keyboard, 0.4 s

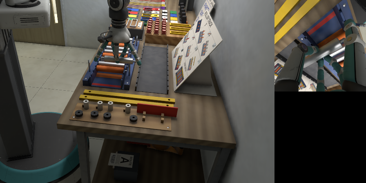R -54 507 998, 1 100 2, 10 -2 99, 23, tips 0 -21 146, 94 -31 144, 10 16 145, -10 16 145, -97 -32 142. Base. Camera 1425, 3 56 83, 100 -6 0

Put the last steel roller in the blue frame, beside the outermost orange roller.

> a39 f41 s10 i3 x15 thumb 0 1 0 middle 1 0 1 ring -1 0 1 little 1 0 0
